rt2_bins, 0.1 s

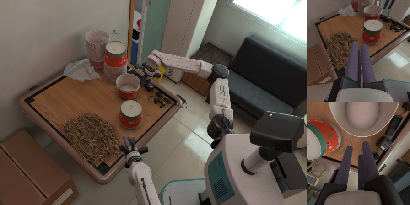R 413 -689 173, 20 -4 -98, 37 -92 11, 31. L 543 -244 256, 19 -90 -39, -96 -26 13, 12. Camera 596 276 1278, -17 -58 -79, -99 10 14

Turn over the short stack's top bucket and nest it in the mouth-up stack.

0 122 143 121 129 126 119 188 128 128 128 128 128 128 229
